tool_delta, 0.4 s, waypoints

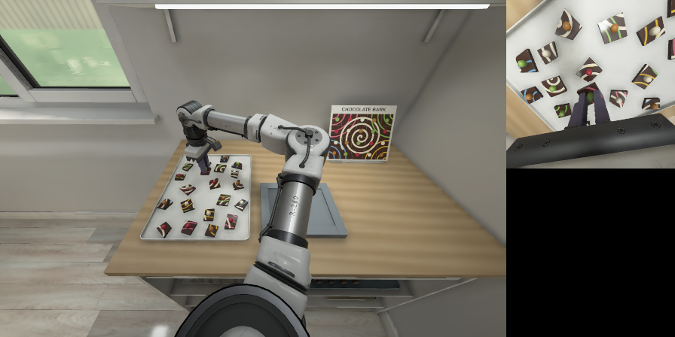R -191 445 499, 0 100 1, -29 0 -96, 13. Base. Head -8 42. Camera 535, 0 67 74, 100 0 0

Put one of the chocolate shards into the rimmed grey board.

R654496501499500499495 B500500500
